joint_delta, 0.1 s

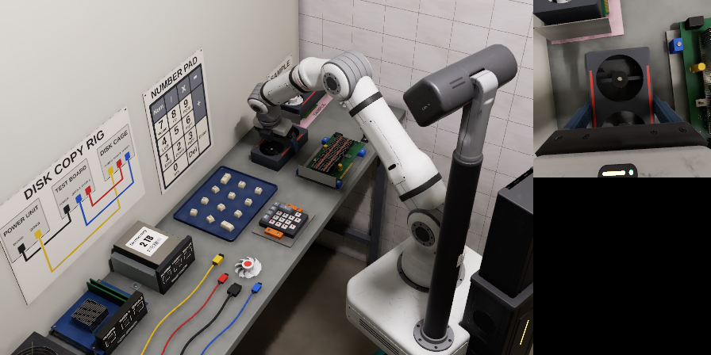R joints -3 44 87 -26 48 -88, 691 -43 27, 10 -32 -94, -95 -30 1, 97. Torso joints 417. Base. Camera -601 993 1328, 60 -46 -66, -63 -77 -4

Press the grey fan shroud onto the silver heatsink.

R500497499502503497488
